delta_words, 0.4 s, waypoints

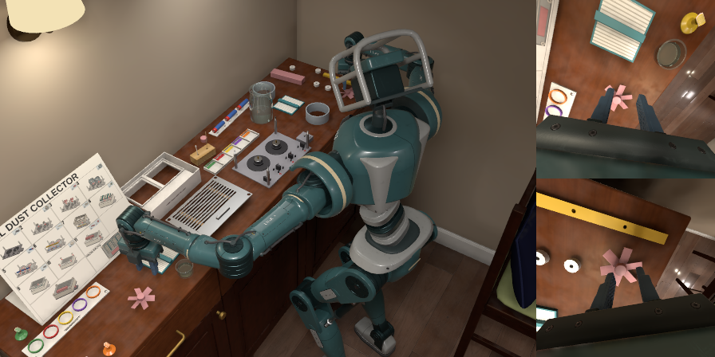R 290 1319 1891, -1 100 0, 100 1 -9, 35. L -389 1267 954, 1 100 1, 94 0 -34, 39. Base. Camera 1359, -2 70 72, 100 4 0

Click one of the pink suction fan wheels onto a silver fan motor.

R right 0 L left 25 near 41 tipaway 0 B500500500
